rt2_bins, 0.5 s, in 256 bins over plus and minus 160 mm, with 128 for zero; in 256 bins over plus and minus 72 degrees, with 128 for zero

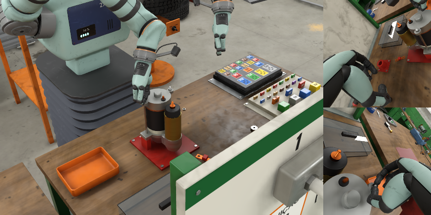R 419 -51 179, 0 0 -100, 50 -87 0, 0, tips 15 30 90, 17 47 89, 5 37 59. L 443 213 252, 0 0 -100, -77 64 0, 15, tips 14 -20 91, 14 -59 92, 6 -37 62. Base. Camera 1133 -520 795, -64 48 -60, 62 79 -3

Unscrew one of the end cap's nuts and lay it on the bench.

0 130 128 128 128 128 196 255 127 125 130 127 130 130 128 128 126 128 128 128 128 128 128 205 128 128 128 128 128 128 128 128 128 128 128 128
